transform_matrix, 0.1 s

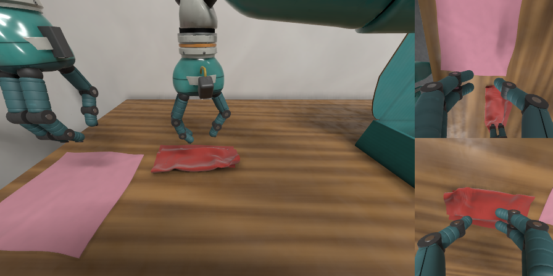R 455 13 889, 1 -1 -100, -22 98 -1, 37, tips 0 -28 145, 12 26 146, -12 26 146. L 402 217 937, 0 0 -100, 100 0 0, 32, tips 0 25 145, 12 -24 146, -12 -24 146. Base. Head 0 35. Camera 196 0 1055, 82 0 -57, 0 -100 0
right matrix: -0.975 -0.220 0.006 0.455 -0.220 0.975 -0.006 0.013 -0.005 -0.007 -1.000 0.889; gripper: 0.037; thumb: 0.000 -0.028 0.145; index: 0.012 0.026 0.146; middle: -0.012 0.026 0.146
left matrix: 0.003 1.000 0.000 0.402 1.000 -0.003 -0.002 0.217 -0.002 0.000 -1.000 0.937; gripper: 0.032; thumb: 0.000 0.025 0.145; index: 0.012 -0.024 0.146; middle: -0.012 -0.024 0.146
base: 0.000 0.000 0.000
head: -0.002 0.611

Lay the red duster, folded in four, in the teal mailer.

right matrix: -0.996 -0.092 0.005 0.459 -0.092 0.996 -0.006 0.020 -0.005 -0.007 -1.000 0.879
left matrix: 0.003 1.000 0.000 0.402 1.000 -0.003 -0.001 0.228 -0.001 0.000 -1.000 0.935; middle: -0.012 -0.024 0.147
